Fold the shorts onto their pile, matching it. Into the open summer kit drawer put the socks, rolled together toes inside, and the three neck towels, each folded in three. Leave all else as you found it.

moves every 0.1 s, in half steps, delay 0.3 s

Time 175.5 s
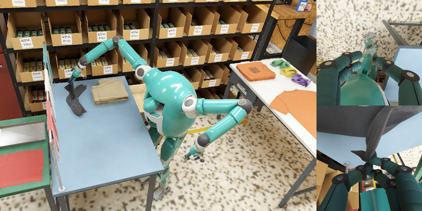C541 R357835691447584496494491401000t500499644i512511645m488498646e450749714 L585830515492597524405500470027t500523646i512479647m488479647e645739537

R511520511500510500500
R511520511500510500500
R511520509500510500500
R511518511500508500500
R511516515500506500500
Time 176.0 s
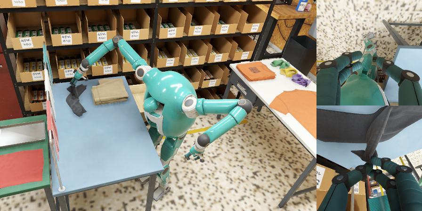C541 R360841694446584500485491402000t500499644i512511645m488498646e449749714 L585830515492597524405500470027t500523646i512479647m488479647e645739537

R511512517500506500500
R511512515
R511514515500504500500
R511514515500506500500
R511512515500506500500
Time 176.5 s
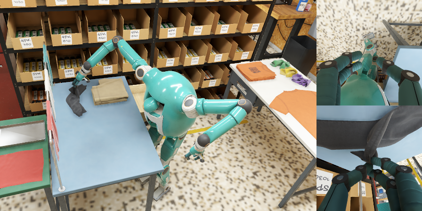C541 R363845698446584504479491403000t500499644i512511645m488498646e450749715 L585830515492597524405500470027t500523646i512479647m488479647e645739537

R511512515500506500500
R509514517500506500500
R509514515500506500500
R511514515500506500500
R511512515
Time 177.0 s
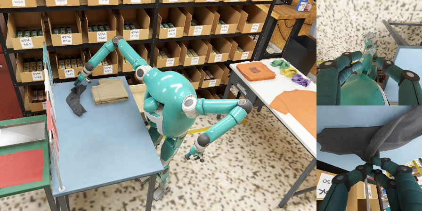C541 R366849702447584506474491404000t500499644i512511645m488498646e450749715 L585830515492597524405500470027t500523646i512479647m488479647e645739537

R509512517500504498500
R507512518500504498500
R507512518500504498500
R507512518
R507514518500502498500
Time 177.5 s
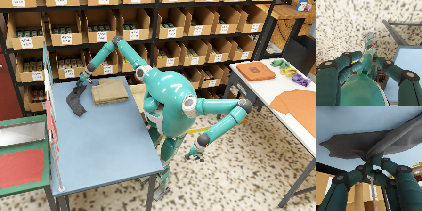C541 R368852706448585509470491405000t500499644i512511645m488498646e450750715 L585830515492597524405500470027t500523646i512479647m488479647e645739537

R507514518500502498500
R507512516500502498500
R507512516500504498500
R507512518
R507510518500502498500
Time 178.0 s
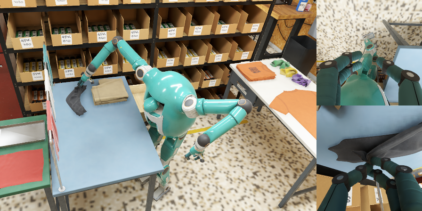C541 R370856711449586510467491406000t500499644i512511645m488498646e449751715 L585830515492597524405500470027t500523646i512479647m488479647e645739537

R505506512
hold
hold
hold
hold
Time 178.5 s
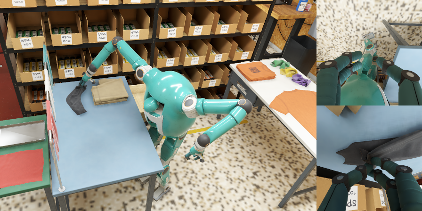C541 R372858715451586510465491407000t500499644i512511645m488498646e449751715 L585830515492597524405500470027t500523646i512479647m488479647e645739537

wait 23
R498500502508500496500
R498500502517500489500
R498498502521500485500
R498498504521500485500
R498498504523500487500
R498498504523500487500
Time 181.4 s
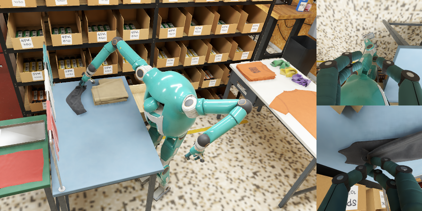C541 R372858715455588517465501406000t500499644i512511645m488498646e448753715 L585830515492597524405500470027t500523646i512479647m488479647e645739537

R498500504521500487500
R496498504521500487500
R496500504523500487500
R498500504523500487500
R498506504521500487500
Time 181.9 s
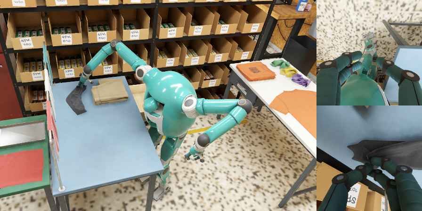C541 R371858717467588535467524409000t500499644i512511645m488498646e445759714 L585830515492597524405500470027t500523646i512479647m488479647e645739537

R498510502519502485500
R498514502519502485500
R498516502517502487500
R498514500508500492500
R498514498498500496500
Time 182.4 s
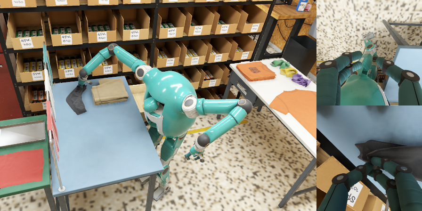C541 R371859718479583552471545416000t500499644i512511645m488498646e440768710 L585830515492597524405500470027t500523646i512479647m488479647e645739537

R498514494492500498500
R498514494490500499500
hold
hold
R500500500
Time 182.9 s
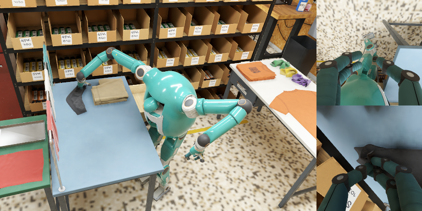C541 R371863718484583553473548417000t500499644i512511645m488498646e438772709 L585830515492597524405500470027t500523646i512479647m488479647e645739537

hold
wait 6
R500502502492500500500i500482492
R502502502484502501500t500513492i500489495m500491494
R502500504482502503500t500490500i500505500m500513500
R500500504482500503500t500477501i500519501m500531501
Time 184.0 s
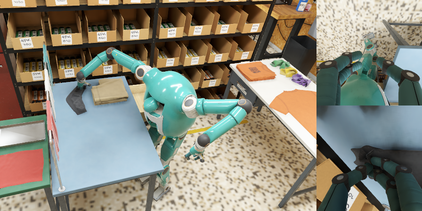C541 R371864717484585550473545415000t500499644i512511645m488498646e438772709 L585830515492597524405500470027t500523646i512479647m488479647e645739537

R500500502482500501500t500470502i500523501m500528501
R500500502484502501500t500471502i500524501m500524501
R502502502484502501500t500484501i500520501m500520500
R502504502482500501500i500517500m500516499
R500506504482500501500t500499500i500514501m500513499
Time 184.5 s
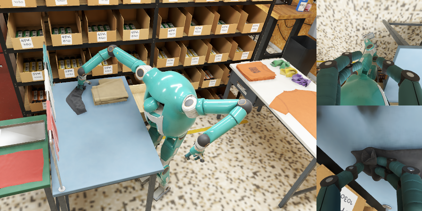C541 R371863718483592536471531409036t500472645i512526645m488524646e441767712 L585830515492597524405500470027t500523646i512479647m488479647e645739537

R500506504482500501500i500511501
R502506504482500501500m500504500
R502506504484502501500i500505501m500501500
R502506506484502499500i500502501m500496501
R502504508482500499500i500499501m500493501
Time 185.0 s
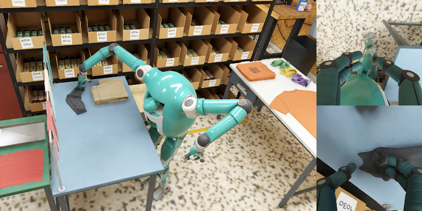C541 R371864719481596520471514405057t500466645i512540646m488540645e443764713 L585830515492597524405500470027t500523646i512479647m488479647e645739537

R503504510484500499500i500497501m500493501
R501504510484500497500i500496501m500494500
R503504514484500495500i500495501m500496500
R503500518486500495500i500495500m500497500
Ri500495500
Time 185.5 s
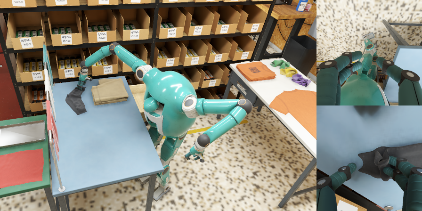C541 R372865720482598505470500405054t500466645i512539647m488535647e444765714 L585830515492597524405500470027t500523646i512479647m488479647e645739537

R500500504498500498500i500496500
Rm500501500
Ri500499499
hold
hold
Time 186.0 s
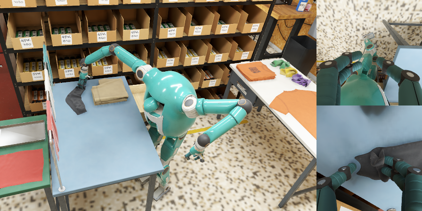C541 R372865723485599499470494405050t500466645i512533647m488532646e444767715 L585830515492597524405500470027t500523646i512479647m488479647e645739537

R500488500
R498474498
R498468498
R500468496502500500500
R503470484502496498500
R504470468502494496500
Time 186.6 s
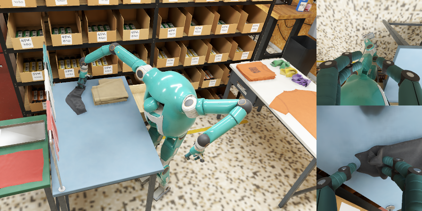C541 R372860722485599499470494405050t500466645i512533646m488533646e444764715 L585830515492597524405500470027t500523646i512479647m488479647e645739537

R505472458502492496500
R505470456504492496500
R505472458504492496500
R505472458502492496500
R505472458502490496500
